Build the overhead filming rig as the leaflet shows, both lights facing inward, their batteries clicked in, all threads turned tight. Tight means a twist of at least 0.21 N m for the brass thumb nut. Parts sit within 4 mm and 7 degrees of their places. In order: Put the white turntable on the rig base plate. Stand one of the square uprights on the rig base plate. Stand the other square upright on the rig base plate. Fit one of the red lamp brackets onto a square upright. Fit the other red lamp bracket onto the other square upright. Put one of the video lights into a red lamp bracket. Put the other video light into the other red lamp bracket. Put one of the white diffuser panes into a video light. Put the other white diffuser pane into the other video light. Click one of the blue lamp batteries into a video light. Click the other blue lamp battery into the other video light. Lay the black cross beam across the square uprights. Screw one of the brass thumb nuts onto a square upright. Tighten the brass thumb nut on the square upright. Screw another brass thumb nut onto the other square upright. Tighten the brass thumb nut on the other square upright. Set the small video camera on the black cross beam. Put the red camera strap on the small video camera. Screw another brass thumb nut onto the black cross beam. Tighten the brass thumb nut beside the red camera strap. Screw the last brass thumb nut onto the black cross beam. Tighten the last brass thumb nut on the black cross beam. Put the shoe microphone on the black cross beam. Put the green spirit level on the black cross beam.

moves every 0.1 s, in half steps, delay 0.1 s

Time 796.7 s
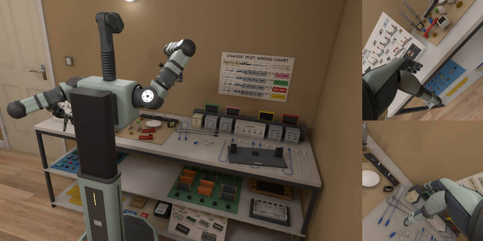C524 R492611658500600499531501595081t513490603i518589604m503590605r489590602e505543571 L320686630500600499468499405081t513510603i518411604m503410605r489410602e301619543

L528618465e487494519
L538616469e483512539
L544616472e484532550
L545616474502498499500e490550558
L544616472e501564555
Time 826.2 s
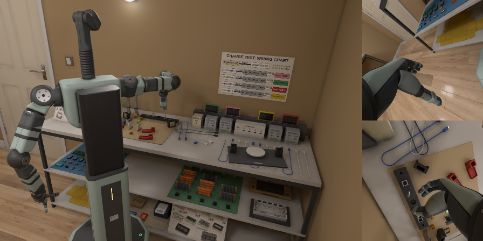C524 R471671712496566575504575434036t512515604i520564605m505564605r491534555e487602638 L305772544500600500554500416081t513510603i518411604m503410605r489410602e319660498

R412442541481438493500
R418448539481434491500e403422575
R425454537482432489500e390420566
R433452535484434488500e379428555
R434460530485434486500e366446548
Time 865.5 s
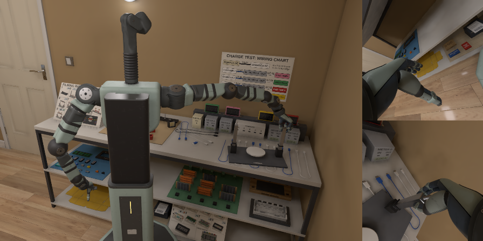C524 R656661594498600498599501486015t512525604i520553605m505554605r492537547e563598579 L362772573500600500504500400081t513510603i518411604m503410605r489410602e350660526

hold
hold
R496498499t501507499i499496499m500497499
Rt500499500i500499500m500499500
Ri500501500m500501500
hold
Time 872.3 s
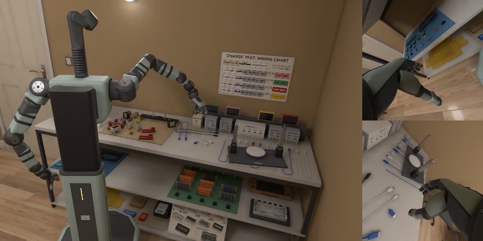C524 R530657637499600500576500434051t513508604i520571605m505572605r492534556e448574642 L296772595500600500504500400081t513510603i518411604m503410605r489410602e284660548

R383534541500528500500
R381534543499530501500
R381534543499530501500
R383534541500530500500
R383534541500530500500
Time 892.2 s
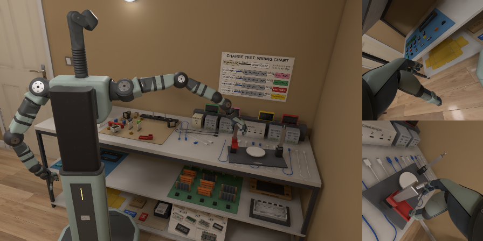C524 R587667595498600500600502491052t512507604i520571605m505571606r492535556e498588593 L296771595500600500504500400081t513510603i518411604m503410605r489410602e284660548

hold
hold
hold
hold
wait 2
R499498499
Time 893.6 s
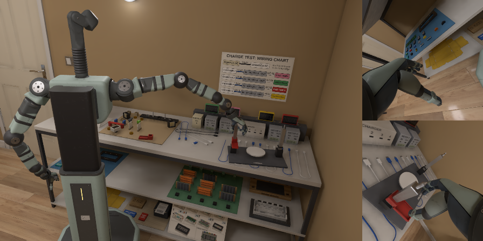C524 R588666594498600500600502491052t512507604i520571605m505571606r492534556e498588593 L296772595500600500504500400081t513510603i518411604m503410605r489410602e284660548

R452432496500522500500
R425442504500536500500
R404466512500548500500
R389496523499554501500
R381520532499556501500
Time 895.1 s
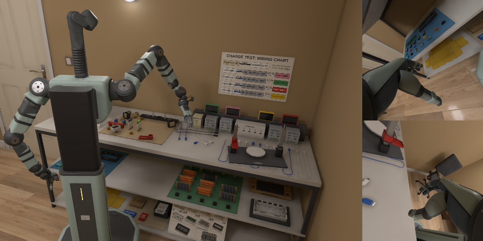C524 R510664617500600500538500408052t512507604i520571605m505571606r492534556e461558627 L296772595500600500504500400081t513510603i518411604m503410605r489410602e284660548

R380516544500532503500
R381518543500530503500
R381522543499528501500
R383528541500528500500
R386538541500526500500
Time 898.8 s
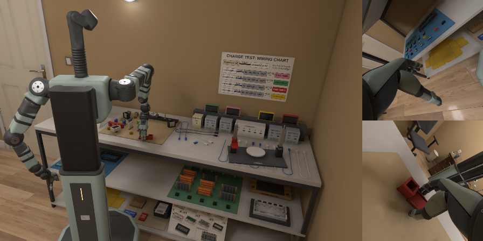C524 R441704643500600499492499400052t512507604i520571605m505571606r492534556e447590647 L295772595500600500504500400081t513510603i518411604m503410605r489410602e284660548

Rt500510500i500490500m500490500
Rt500510500i500495500m500494500
Rt500504500i500495500m500494500
Rt501502500i500498500m500498499
Rt501510498i499494499m500494498r500500498
Rt502518496i499492498m500492497
Rt502520495i499491498m500491497r500500497
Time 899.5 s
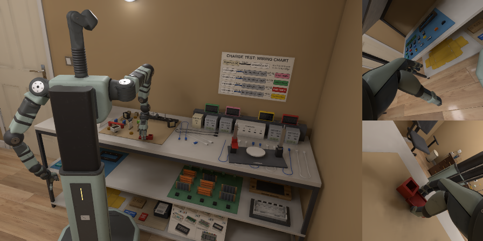C524 R441704643500600499492499400034t512515605i520562605m505562605r492534555e447590647 L295772595500600500504500400081t513510603i518411604m503410605r489410602e284660548

Rt501520495i499489498m499489497
Rr500500498
Rr500500498
Rr500500498
R501492499
R501480499r500500498
R500466497
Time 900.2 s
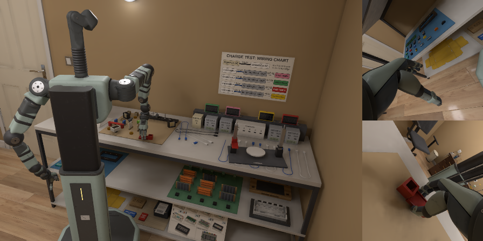C524 R441703643500600499492499400033t512516604i520561605m505561605r492534550e447590647 L295772595500600500504500400081t513510603i518411604m503410605r489410602e284660548

R500452497
R501450499m500490497r500501498
R501460499
R500474497
hold
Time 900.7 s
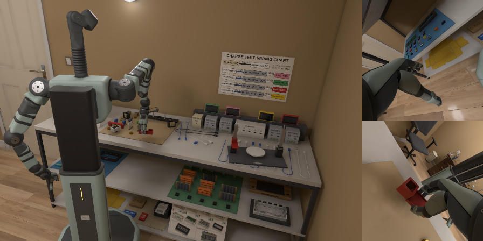C524 R441693643500600500492500400033t512516604i520561605m505561605r492535548e448580644 L295772595500600500504500400081t513510603i518411604m503410605r489410602e284660548

Rr500501499
hold
hold
B499498500
B496491499
R503498497 B493481499
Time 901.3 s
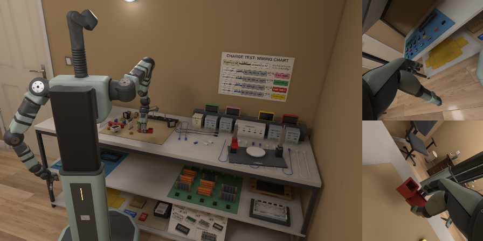C524 R441691643500600499492499400033t512516604i520561605m505561605r492536546e449579644 L296772595500600500504500400081t513510603i518411604m503410605r489410602e284660548

R507500495499500501500 B489470500
B485461500
B482453499
B480447499
B478441499
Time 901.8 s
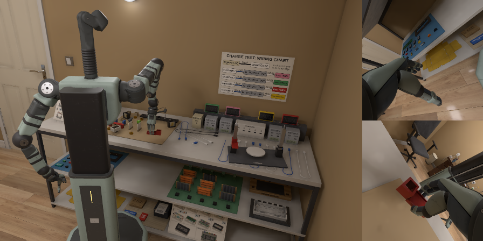C524 R459691637499600498491498400033t512516604i520561605m505561605r492536546e466579638 L313772589500600500504500400081t513510603i518411604m503410605r489410602e301660542

B477438499
B476436499
B476436499
B476437499
B477440499
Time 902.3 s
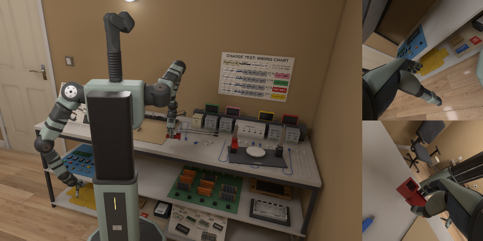C524 R496691624499600499491498400033t512516604i520561605m505561605r492536546e506579624 L349772577500600500503500400081t513510603i518411604m503410605r489410602e341660529

B479445499
B482452499
B485459499
B488468499
B491478500
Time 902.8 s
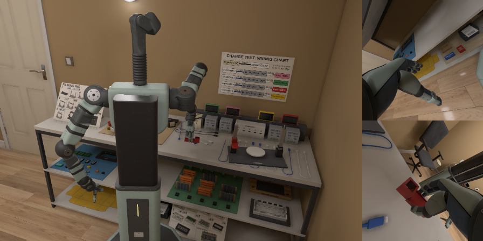C524 R521692615499600499491498400033t512516604i520561605m505561605r492536546e527579617 L374771569500600500503500400081t513510603i518411604m503410605r489410602e362660522

B495488500
hold
hold
R497498500
hold
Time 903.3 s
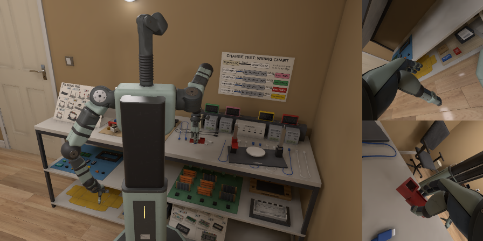C524 R527691613499600498491498400033t512516604i520561605m505561605r492536546e534579614 L380772567500600500503500400081t513510603i518411604m503410605r489410602e369660520

hold
hold
hold
hold
R508476497500496500500
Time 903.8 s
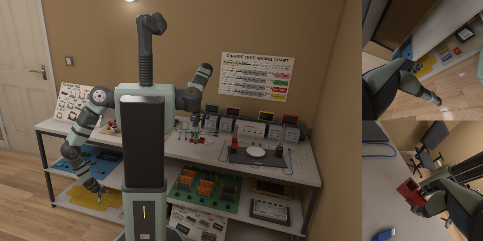C524 R527691613499600499491498400033t512516604i520561605m505561605r492536546e534579614 L380772567500600500503500400081t513510603i518411604m503410605r489410602e369660520

R521450492500492500500
R539420487500486500500
R554402485500480500500
R572398486501474499500
R583402489501470499500
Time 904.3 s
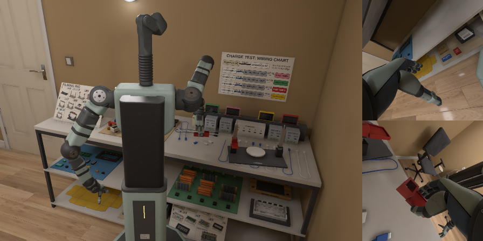C524 R534676611499600499500499400033t512516604i520561605m505561605r492536546e534565608 L380772567500600500503500400081t513510603i518411604m503410605r489410602e369660520

R593410490499466499500
R600418491499464499500
R604426489500464500500
R611434487501462499500t500520495
R615442486501458499500
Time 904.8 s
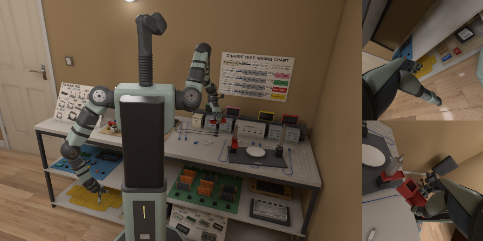C524 R559653609500600499530499405033t512516604i520561605m505561605r492536546e527549598 L380772567500600500503500400081t513510603i518411604m503410605r489410602e369660520

R618448486500458500500
R621454483499458499500e505494491
R623462477500456497500e517498491
R625468473501454499500e532498486
R624474470501454499500
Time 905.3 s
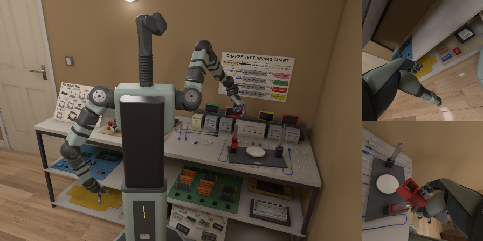C524 R591640605500600499564499423033t511516604i520561605m505561605r492536546e528546594 L380772567500600500503500400081t513510603i518411604m503410605r489410602e368660520

R626480465501454499500
R624488461501454499500
R622496457500454500500t503520495
R621504456501456499500
R614512455503458500500
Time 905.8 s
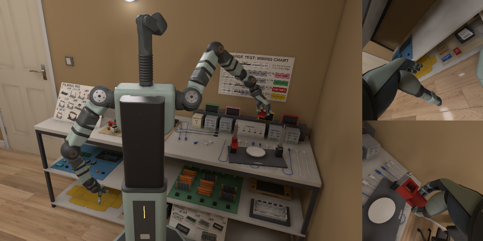C524 R624635595500600499590500455033t511516604i520561605m505561605r492536546e544547587 L380772567500600500503500400081t513510603i518411604m503410605r489410602e369660520

R607520456503460500500
R587526463501466499500
R565528473501476499500
R544526484501486499500
R529524489
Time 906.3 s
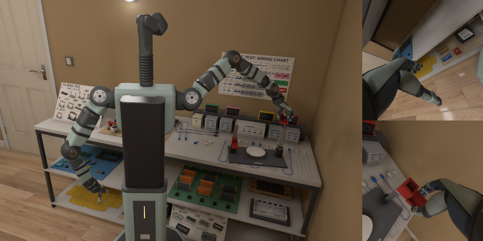C524 R650641585500600500599500486033t511516604i520561605m505561605r492536546e563556577 L381772567500600500503500400081t513510603i518411604m503410605r489410602e368660520

R515524495
R506522497
R501514499
hold
hold
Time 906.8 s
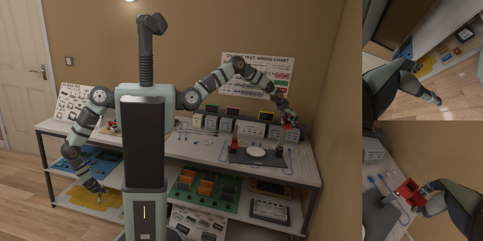C524 R655647584500600500599500488033t511516604i520561605m505561605r492536546e568562575 L380772567500600500503500400081t513510603i518411604m503410605r489410602e368660520

hold
hold
hold
R494496500
hold
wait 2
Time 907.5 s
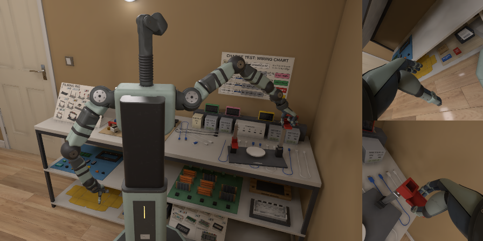C524 R654647584500600500599500488033t511516604i520561605m505561605r492536546e568562576 L381772567500600500503500400081t513510603i518411604m503410605r489410602e368660520

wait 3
Rt503521495
hold
hold
R499504499501502499500
R499512501503504497500
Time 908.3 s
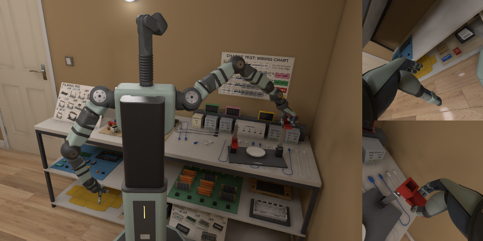C524 R654647584500600500599500488033t512516604i520561605m505561605r492536546e568562576 L381772567500600500503500400081t513510603i518411604m503410605r489410602e368660520

R499520501
R497522500
R499522499
R499520499
R499510499
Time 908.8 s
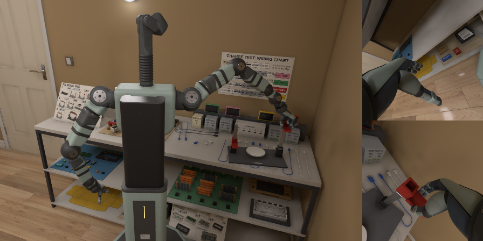C524 R654652585501600501599499487033t512516604i520561605m505561605r492536546e570565576 L381772567500600500503500400081t513510603i518411604m503410605r489410602e368660520

R497502497
hold
hold
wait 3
R499502499503498500500
R500508497504496501500
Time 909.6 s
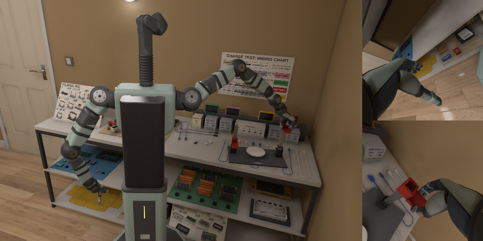C524 R654654585501600501599499487033t512516604i520561605m505561605r492536546e570566576 L381772567500600500503500400081t513510603i518411604m503410605r489410602e368660520

R500510497
R499510499
R497506500
hold
hold
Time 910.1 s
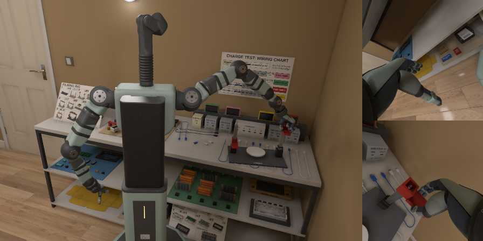C524 R655656585501600503599500488033t512516604i520561605m505561605r492536546e571567575 L381772567500600500503500400081t513510603i518411604m503410605r489410602e368660520

R497498497
hold
hold
hold
hold
R499506499499498499500
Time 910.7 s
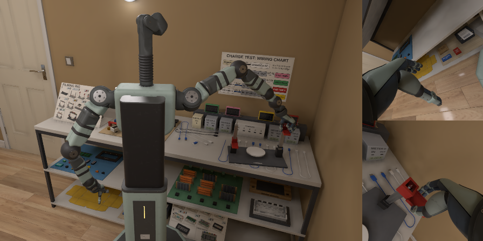C524 R655657585501600503599500488033t512516604i520561605m505561605r492536546e572567575 L381772567500600500503500400081t513510603i518411604m503410605r489410602e368660520

R499516499496498499500
R499528499
R497536500
R497542500
R499544499m500491498
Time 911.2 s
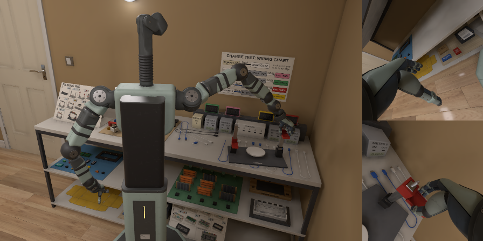C524 R655664585501600501599499489033t512516604i520561605m505561605r492536546e573571576 L381772567500600500503500400081t513510603i518411604m503410605r489410602e368660520

R497544497
R499544499
R499544499
R499544499
R497542500
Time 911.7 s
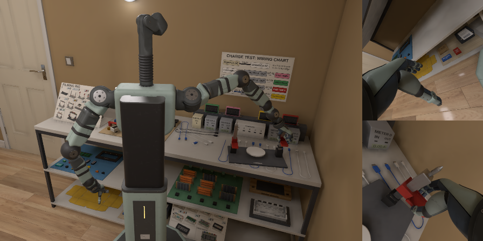C524 R655676585501600501599499489033t512516604i520561605m505561606r492536546e576580576 L380772567500600500503500400081t513510603i518411604m503410605r489410602e368660520

R499540499
R497530497
R499520499
hold
hold
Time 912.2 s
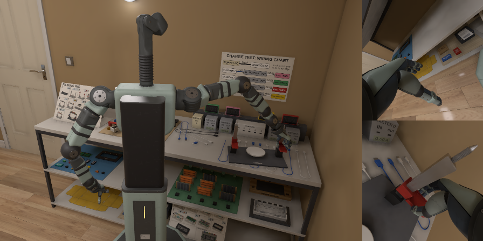C524 R655685584501600501599499489033t512516604i520561605m505561606r492536546e578587576 L381772567500600500503500400081t513510603i518411604m503410605r489410602e368660520

hold
Rt501511498i499495499m500495499
R499498499t499500500i500499500m500499500
Rt500499500i500501500m500501500
hold
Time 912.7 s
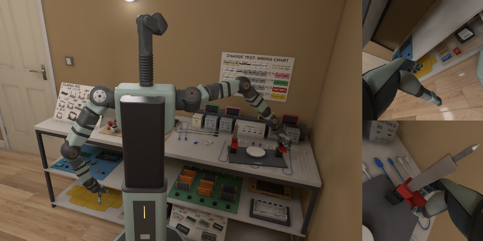C524 R655685585501600501599499489035t512514605i520562606m505562606r492536546e579588576 L380772567500600500503500400081t513510603i518411604m503410605r489410602e368660520

Rt501500500i500501500m500501500
Rt500499500i500501500m500501500
Rt500496500i500505500m500505500
Rt500494500i500507500m500507500r500499504
Rt500496500i500505500m500506499r500498506
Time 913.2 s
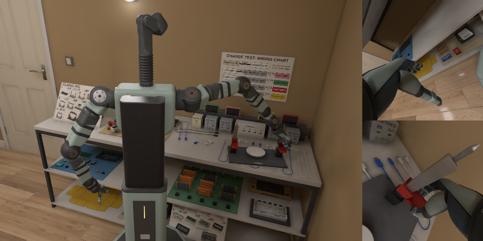C524 R655685585501600501599499489044t512510605i520567606m505567606r492536547e579588576 L380772567500600500503500400081t513510603i518411604m503410605r489410602e368660520

Rm500503499r500498506
Rr500499505
hold
hold
Rt500501500m500499500r500500501
hold
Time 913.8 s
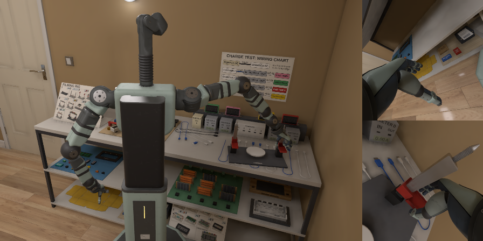C524 R655685585501600501599499489048t512509605i520569606m505570605r492534555e579588576 L380772567500600500503500400081t513510603i518411604m503410605r489410602e368660520

hold
R497480500t500503500i500497500m500497500
R499458499t501505500m500498500
R500436497500496500500t500501500i500499500
R503420494500490500500t500503500i500498500m500498500
R500398494501482501500t500500499i500499500m500499500
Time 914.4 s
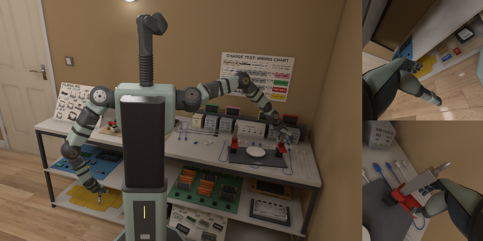C524 R655673584501600501600499493042t513512605i520567606m505567605r492534555e576578576 L380772567500600500503500400081t513510603i518411604m503410605r489410602e369660520

R494382495500474500500t500500499
R477378501500466500500t500499500
R460390512500458500500
R435410527500450500500
R414428541500444500500
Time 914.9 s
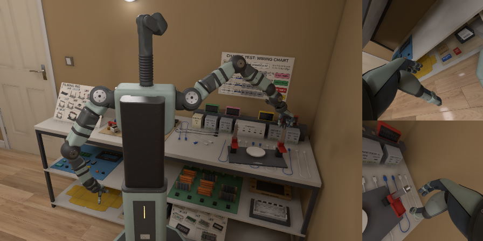C524 R650646586501600501598499521042t512512604i520566606m505567605r492534555e568561573 L380772567500600500503500400081t513510603i518411604m503410605r489410602e369660520

R401452553500442500500
R393472559500444500500e446460524
R387486565500448500500e444472541
R387494568500452500500e445478537
R387500571499456501500e449480527
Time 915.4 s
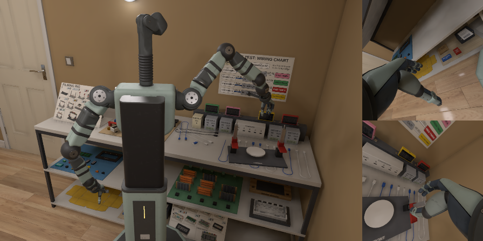C524 R623637601501600502576499565042t512512604i520566606m505567605r492534555e554547577 L380772567500600500503500400081t513510603i518411604m503410605r489410602e369660520

R389504569499458501500
R392506569500460500500
R392508569500462500500
R392510572500464500500
R393510571500466500500
